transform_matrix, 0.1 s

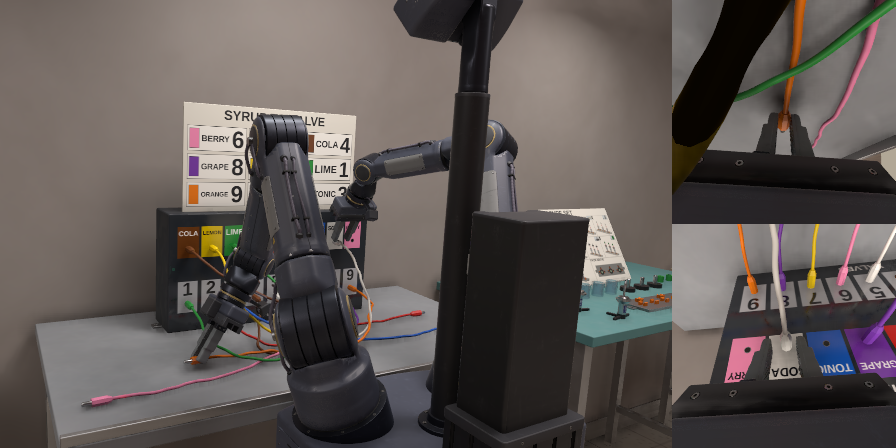R 610 -177 225, 53 0 -85, 0 100 1, 29. L 416 270 28, -7 53 -85, -99 -11 1, 14. Base. Camera -673 622 475, 85 -51 -14, -51 -86 5
right matrix: -0.848 0.004 0.529 0.610 0.006 1.000 0.002 -0.177 -0.529 0.005 -0.848 0.225; gripper: 0.029
left matrix: 0.092 -0.994 -0.066 0.416 -0.843 -0.113 0.527 0.270 -0.531 0.008 -0.848 0.028; gripper: 0.014
base: 0.000 0.000 0.000

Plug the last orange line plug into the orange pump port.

right matrix: -0.844 0.100 0.527 0.594 0.088 0.995 -0.048 -0.193 -0.529 0.005 -0.849 0.239
left matrix: 0.007 -1.000 -0.005 0.417 -0.845 -0.008 0.534 0.264 -0.534 0.001 -0.845 0.056; gripper: 0.000
